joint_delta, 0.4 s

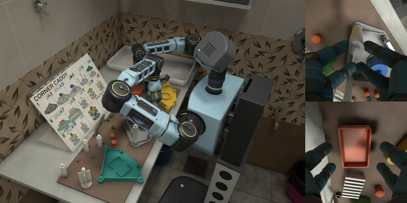R joints 105 35 -105 84 -77 85 33, 534 -168 62, 0 0 -100, -97 -25 0, 67, tips 19 -42 131, 19 42 131, -19 42 131, -19 -42 131. L joints 115 18 -94 110 113 -85 60, 345 -12 132, 1 -2 -100, -87 50 -2, 18, tips 19 17 129, 19 -17 130, -19 -6 128, -19 7 128. Torso joints 612. Base. Camera -135 835 904, 38 -68 -63, -85 -52 4

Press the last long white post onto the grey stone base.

R501501500501500500501501t500500500i500500500m500500500r500500500 L518503507494519486498520t500510501i500490500m500482502r500516502 B500500500
